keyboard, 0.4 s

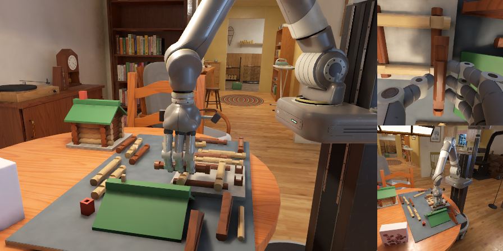R -12 309 711, 1 100 1, -19 1 -98, 18, tips 0 -22 175, 30 20 177, 0 20 178, -30 20 178. Base. Camera 404, 0 27 96, 100 -2 0

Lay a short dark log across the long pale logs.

> x15 B -51 0 0.0
